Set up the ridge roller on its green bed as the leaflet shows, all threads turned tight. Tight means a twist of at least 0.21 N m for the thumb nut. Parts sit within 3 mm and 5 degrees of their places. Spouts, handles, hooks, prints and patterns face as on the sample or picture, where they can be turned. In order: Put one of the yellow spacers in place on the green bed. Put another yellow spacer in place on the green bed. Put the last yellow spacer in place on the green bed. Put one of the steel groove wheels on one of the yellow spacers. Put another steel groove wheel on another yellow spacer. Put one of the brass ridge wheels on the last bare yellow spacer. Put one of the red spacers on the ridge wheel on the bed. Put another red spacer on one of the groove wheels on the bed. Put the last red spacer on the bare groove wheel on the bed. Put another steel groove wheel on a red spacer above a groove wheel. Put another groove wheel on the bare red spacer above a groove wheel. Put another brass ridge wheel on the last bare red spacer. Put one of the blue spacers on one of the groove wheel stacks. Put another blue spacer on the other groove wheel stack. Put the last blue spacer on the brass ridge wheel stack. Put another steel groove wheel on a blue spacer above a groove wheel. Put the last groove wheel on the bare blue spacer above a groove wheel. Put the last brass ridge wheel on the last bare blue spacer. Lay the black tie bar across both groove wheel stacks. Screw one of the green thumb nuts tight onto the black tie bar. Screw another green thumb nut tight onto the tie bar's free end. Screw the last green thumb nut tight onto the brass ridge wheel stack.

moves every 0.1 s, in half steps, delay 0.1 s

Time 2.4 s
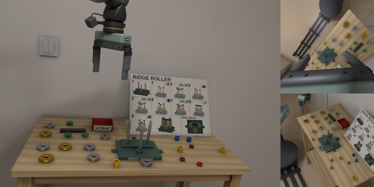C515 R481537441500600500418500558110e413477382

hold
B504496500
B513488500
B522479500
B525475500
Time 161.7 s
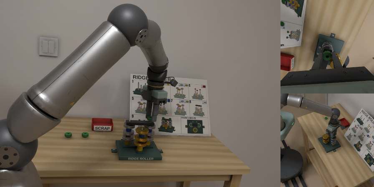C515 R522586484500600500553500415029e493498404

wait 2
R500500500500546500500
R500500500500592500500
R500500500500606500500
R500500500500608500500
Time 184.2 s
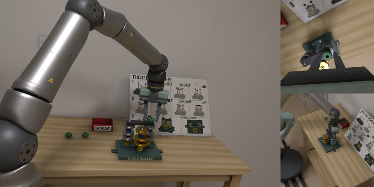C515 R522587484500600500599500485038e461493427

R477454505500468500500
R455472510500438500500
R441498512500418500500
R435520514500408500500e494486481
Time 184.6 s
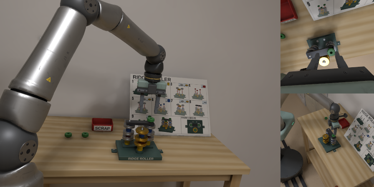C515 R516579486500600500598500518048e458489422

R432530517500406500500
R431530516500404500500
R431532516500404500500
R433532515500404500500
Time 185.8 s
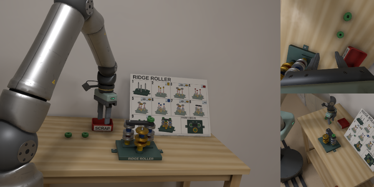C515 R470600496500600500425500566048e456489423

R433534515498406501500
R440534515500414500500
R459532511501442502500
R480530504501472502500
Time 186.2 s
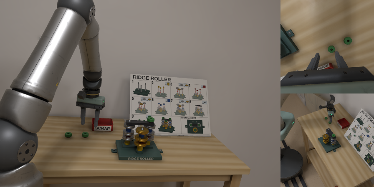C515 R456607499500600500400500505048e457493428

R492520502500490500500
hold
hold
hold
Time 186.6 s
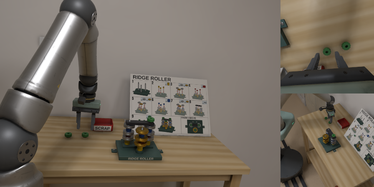C515 R454611499500600500400500497048e457494430

hold
R500520500
R500540500
R501540502
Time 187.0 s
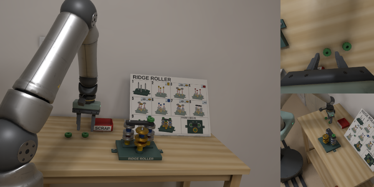C515 R454615499500600500400500497048e458496432

R502526499
R500514500
hold
R500500500
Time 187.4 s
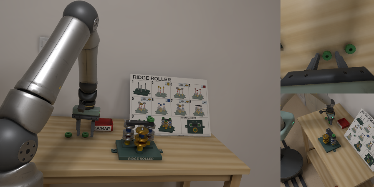C515 R454619499500600500400500497048e458497434

R502498499500500500470
hold
R500500500
hold
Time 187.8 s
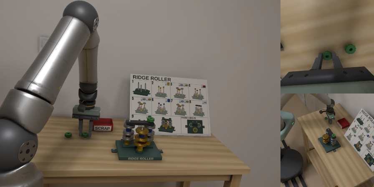C515 R454619499500600500400500497029e458497434

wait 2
R502476499500496500500
R507452496500486500500
R525436488500460500500
R543430482500432500500e535476445
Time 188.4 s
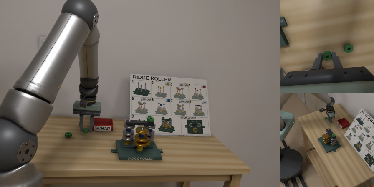C515 R457610498500600500402500482029e460493428

R554438479500416500500
R557452475500408500500
R555462476500406500500
R557466475498406501500
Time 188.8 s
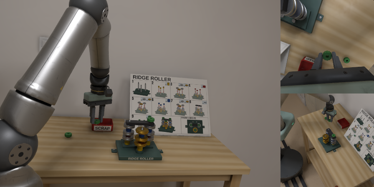C515 R469598493500600500435500424029e468490417

R558468477500404500500
R557468475500406500500
R557468475500406500500
R558468477500406500500
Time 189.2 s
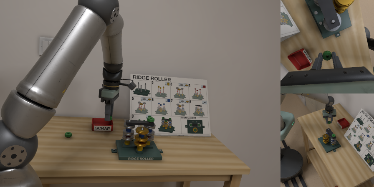C515 R482590488500600500503500400029e476489408

R559470475500404500500
R557472475500406500500
R555474476500408500500
R552480479500414500500e542514466
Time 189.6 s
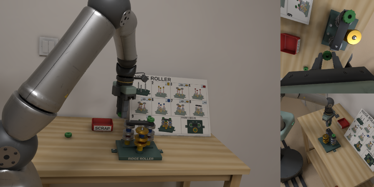C515 R495584482500600500569500427029e484490400

R539494483500436500500e536516476
R522506491500462500500
R510506497500482500500
R504504499500494500500
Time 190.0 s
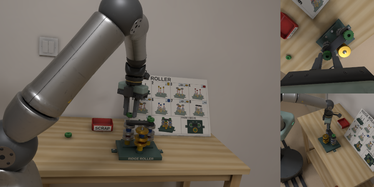C515 R501584480500600500589500455029e490493396

R500500500
hold
hold
hold
R500506500
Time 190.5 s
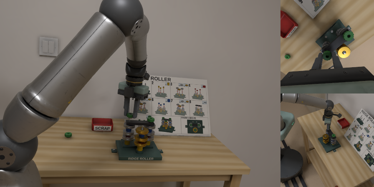C515 R501584480500600500589500455029e490493396

R500512500
R500512500
R500508500500508500500
R500506500500544500500
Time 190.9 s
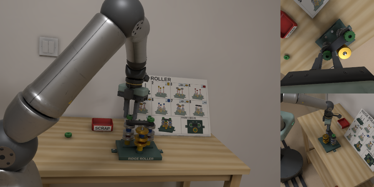C515 R501586480500600500588500453029e490494397

R500502500500582500500
R500500500500598500500
R500500500500600500500
R500500500500600500500
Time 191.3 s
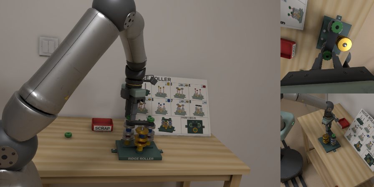C515 R501586480500600500537500407029e483490400

R500500500500600500500
R500500500500600500500
R500500500500600500500
R500500500500600500500
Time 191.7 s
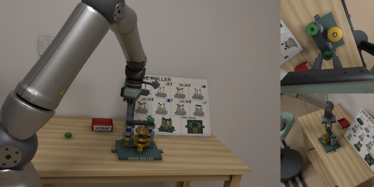C515 R501586480500600500462500408029e477487403

R500500500500600500500
R500500500500600500500
R500500500500602500500
R500500500500602500500
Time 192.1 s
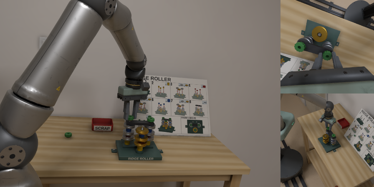C515 R501586480500600500408500461029e472486405

R500500500500600500500
R500500500500600500500e490498507
R500500500500600500500
R500500500500600500500
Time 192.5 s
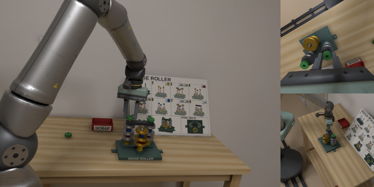C515 R501586480500600500407500537029e468485407

R500500500500600500500
R500500500500600500500
R500500500500600500500
R500500500500602500500
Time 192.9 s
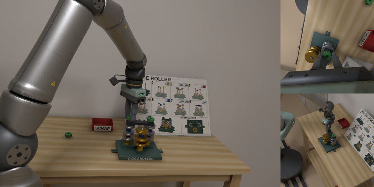C515 R501586480500600500460500592029e464485410

R500500500500602500500
R500500500502600499500
R500500500500600500500
R500500500500600500500
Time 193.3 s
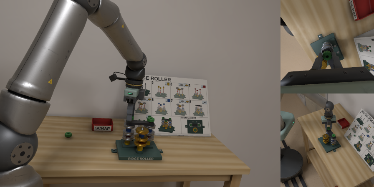C515 R501586480500600500536500593029e461485412

R500500500502600499500
R500500500500600500500
R500500500500602500500
R500500500502602499500
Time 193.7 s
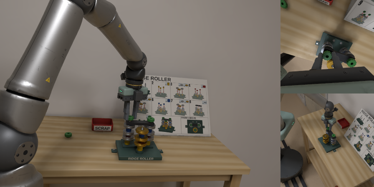C515 R501586480500600500591500541029e457485414

R500500500500592500500
R500500500500556500500
R500500500500520500500
hold
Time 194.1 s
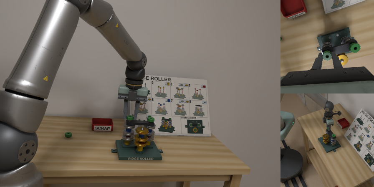C515 R501586480500600500600500497029e455485415

hold
R500500500500500500510
R500500500500500500509
hold
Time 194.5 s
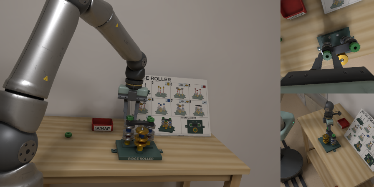C515 R501586480500600500600500497038e455485415

hold
R500500500500492500500
R500500500500456500500
R500500500500420500500e517498488
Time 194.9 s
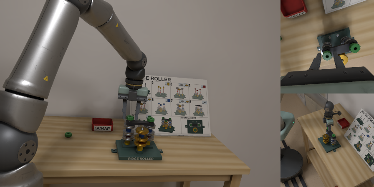C515 R501586480500600500599500512038e456485415

R500500500500404500500
R500500500500400500500
R500500500500400500500
R500500500500400500500
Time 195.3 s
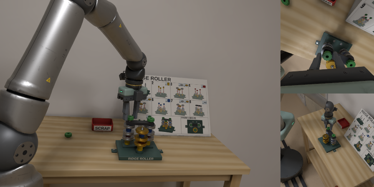C515 R501586480500600500564500577038e460484412

R500500500500400500500
R500500500500400500500
R500500500500400500500
R500500500500400500500
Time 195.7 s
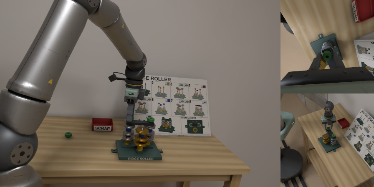C515 R501586480500600500492500600038e463484410

R500500500500400500500
R500500500500400500500
R500500500500402500500
R500502500500402500500e522504489
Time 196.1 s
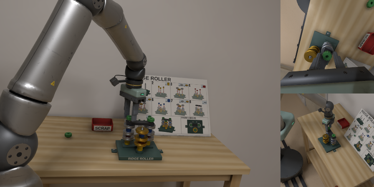C515 R501586480500600500425500566038e466485408

R500502500500400500500
R500500500500400500500
R500498500500400500500
R500500500500400500500
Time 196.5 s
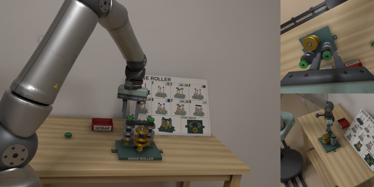C515 R501586480500600500400500494038e470486406

R500500500500400500500
R500500500500400500500
R500500500500400500500
R500500500500400500500e527508487
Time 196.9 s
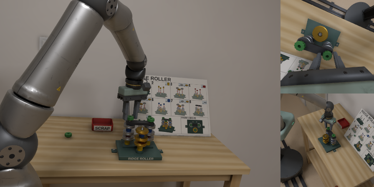C515 R501586480500600500433500426038e475487404

R500500500500400500500
R502502499500400500500
R500500500500400500500
R500500500500402500500
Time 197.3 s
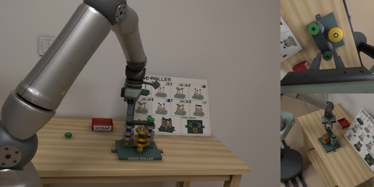C515 R501586480500600500504500400038e481489401

R500500500500402500500
R500500500500408500500
R500500500500442500500
hold
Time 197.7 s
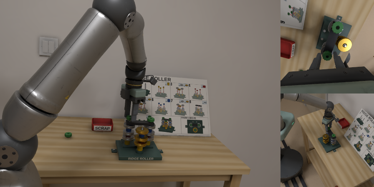C515 R501586480500600500562500422038e486491399

hold
R500500500500500500480
hold
hold
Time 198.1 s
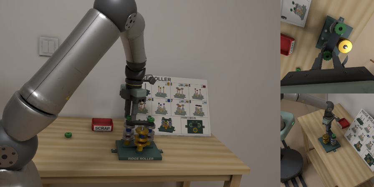C515 R501586480500600500563499422029e486491399

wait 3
R500500500500548500500
R500500500500594500500
R500502500500606500500
R500500500500606500500
